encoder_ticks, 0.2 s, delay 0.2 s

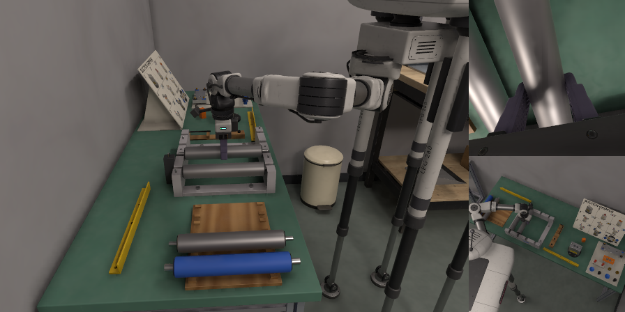R joints -43 103 94 119 80 81 -62, 651 -118 79, 0 0 -100, -21 -98 0, 42. Torso joints 595. Base. Camera 846 779 553, -22 -86 -47, -97 25 -1
1556,3219,3112,3398,2962,2968,1339,42,595,0,0,2048

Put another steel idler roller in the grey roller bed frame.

1560,3205,3138,3400,2987,2951,1333,32,595,0,0,2048
